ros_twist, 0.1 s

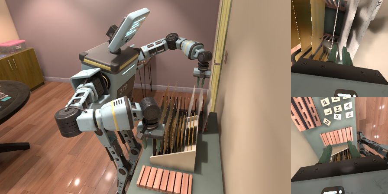R 419 -416 1075, 0 1 -100, -99 -10 -1, 50. L 542 243 1083, -6 -1 -100, 99 9 -6, 18. Base. Camera 647 -995 1686, -34 80 -49, 93 36 -5

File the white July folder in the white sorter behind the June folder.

right_twist: {linear: {x: 0.000, y: 0.000, z: 0.000}, angular: {x: 0.00, y: 0.00, z: 0.00}}
right_gripper: {position: 0.050}
left_twist: {linear: {x: 0.100, y: 0.210, z: -0.034}, angular: {x: 0.00, y: 0.00, z: 0.00}}
left_gripper: {position: 0.018}
cmd_vel: {linear: {x: 0.000, y: 0.000}, angular: {z: 0.00}}
